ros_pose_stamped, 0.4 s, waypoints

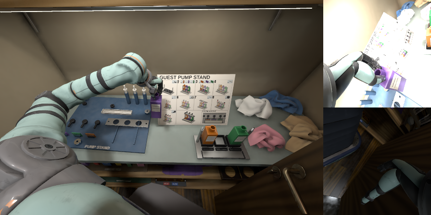R 26 -324 613, -48 -23 -85, 86 5 -50, 81, tips 13 -10 103, 18 89 104, 3 90 105. L 441 256 1098, 1 -2 -100, -99 12 -1, 18, tips 12 -23 104, 18 -52 106, 3 -54 105. Base. Head 27 46. Camera 78 38 1482, 59 32 -74, 46 -89 -1
right_pose: {position: {x: 0.0256, y: -0.3238, z: 0.6133}, orientation: {x: -0.639, y: -0.718, z: 0.255, w: 0.105}}
right_gripper: {position: 0.0806}
right_thumb: {thumb_x: 0.0127, thumb_y: -0.0104, thumb_z: 0.1033}
right_index: {index_x: 0.0178, index_y: 0.0890, index_z: 0.1043}
right_middle: {middle_x: 0.0034, middle_y: 0.0896, middle_z: 0.1053}
left_pose: {position: {x: 0.4412, y: 0.2564, z: 1.0982}, orientation: {x: 0.664, y: -0.748, z: 0.008, w: 0.002}}
left_gripper: {position: 0.0179}
left_thumb: {thumb_x: 0.0124, thumb_y: -0.0227, thumb_z: 0.1043}
left_index: {index_x: 0.0175, index_y: -0.0519, index_z: 0.1058}
left_middle: {middle_x: 0.0031, middle_y: -0.0545, middle_z: 0.1049}
base: {forward: 0.0000, left: 0.0000, turn_left: 0.000}
head: {pan: 0.480, tilt: 0.803}

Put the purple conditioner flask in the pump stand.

right_pose: {position: {x: 0.0260, y: -0.3242, z: 0.6131}, orientation: {x: -0.639, y: -0.718, z: 0.255, w: 0.104}}
right_thumb: {thumb_x: 0.0126, thumb_y: -0.0103, thumb_z: 0.1033}
left_pose: {position: {x: 0.4730, y: 0.1145, z: 1.1258}, orientation: {x: 0.674, y: -0.738, z: 0.015, w: 0.005}}
left_gripper: {position: 0.0030}
left_thumb: {thumb_x: 0.0138, thumb_y: -0.0373, thumb_z: 0.0999}
left_index: {index_x: 0.0168, index_y: -0.0417, index_z: 0.1026}
left_middle: {middle_x: 0.0035, middle_y: -0.0497, middle_z: 0.1031}
base: {forward: 0.0001, left: -0.0001, turn_left: 0.000}
